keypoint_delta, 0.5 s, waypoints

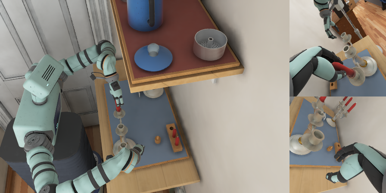R -59 1039 498, 0 100 0, 44 0 90, 41, tips 13 12 104, 20 66 105, 6 66 105. L -155 977 756, -2 100 -2, -53 1 85, 13, tips 13 -27 104, 20 -53 105, 5 -52 105. Base. Camera 1273, -2 78 63, 100 3 0

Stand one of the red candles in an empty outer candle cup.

R507503509499499504500499494t500502500i500499500m500500500 L500506500507499489494499510t500494498i500503499m500503499 B500500500
